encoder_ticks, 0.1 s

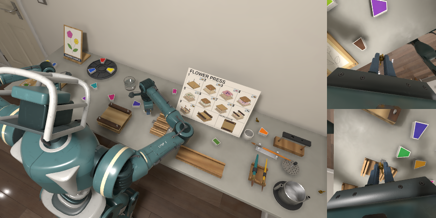R joints 80 28 -78 92 80 -97 -63, 488 -105 115, 1 -1 -100, 82 57 0, 14. L joints -22 99 15 118 95 -81 -14, 350 401 123, -1 0 -100, -70 -71 1, 14. Torso joints 411. Base. Camera -145 -450 1046, 58 23 -78, 42 -91 4
2956,2368,1155,3091,2963,943,1333,14,1800,3179,2223,3391,3127,1128,1891,14,411,0,0,2048

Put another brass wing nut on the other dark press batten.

2956,2267,1148,3067,2957,939,1358,0,1800,3178,2223,3391,3126,1128,1889,0,411,0,0,2048
